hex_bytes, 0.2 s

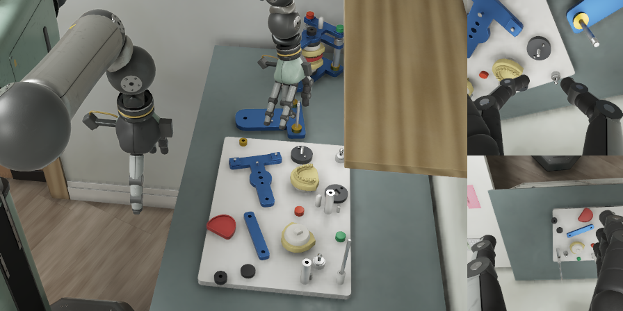R -162 844 823, 0 100 0, 9 0 100, 126, tips 0 -75 145, 23 74 147, 0 74 147, -23 74 147. L 163 1060 1271, 20 97 -16, 62 0 79, 40, tips 0 30 145, 23 -103 129, 0 -28 147, -23 -102 129. Base. Camera 1223, 0 70 72, 100 0 0

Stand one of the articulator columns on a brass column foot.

7FF7FB8018008008000008008008008008008008008008008008008006AA60D8927F67CF82FAE0800800800800800800800800800800800800800800800
